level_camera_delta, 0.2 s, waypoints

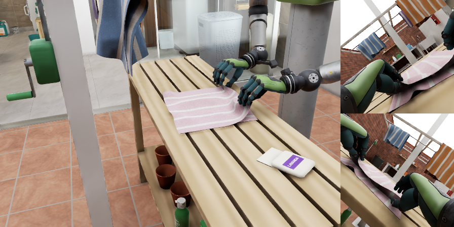R 184 467 1147, -57 72 -40, -59 -70 -40, 24, tips 15 27 124, 21 66 125, 4 66 126, -12 66 122, -27 69 110. L 218 449 956, -73 68 -8, 68 73 8, 0, tips 13 -39 125, 24 -48 125, 4 -51 126, -13 -47 122, -28 -49 110. Camera 1217, -2 45 89, 100 5 0

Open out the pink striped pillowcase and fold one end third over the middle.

R500503500506499490492t500504500i500495500m500494499r500495500l500495500 L500500500t504477491i496511495m501507497r500500500l500500500
